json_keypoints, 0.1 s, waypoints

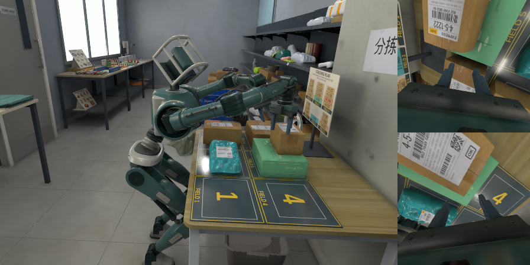R 530 -213 935, -3 -4 -100, 70 -72 0, 67. L 519 -8 930, 37 4 -93, -93 -1 -37, 43. Base. Camera 203 -1332 1307, -3 94 -34, 100 5 3
{"right": {"points": [533.9, -208.7, 1055.2, 499.7, -181.7, 935.2, 560.6, -244.2, 935.5]}, "left": {"points": [475.0, -13.5, 1041.3, 489.8, -8.6, 918.1, 548.7, -8.0, 941.6]}, "base": [0.0, 0.0, 0.000]}

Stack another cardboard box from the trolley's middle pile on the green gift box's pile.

{"right": {"points": [534.1, -209.0, 1055.4, 499.7, -181.9, 935.5, 560.5, -244.4, 935.6]}, "left": {"points": [474.9, -13.0, 1041.1, 489.7, -8.6, 918.0, 548.6, -8.3, 941.4]}, "base": [-24.2, 15.6, -0.059]}
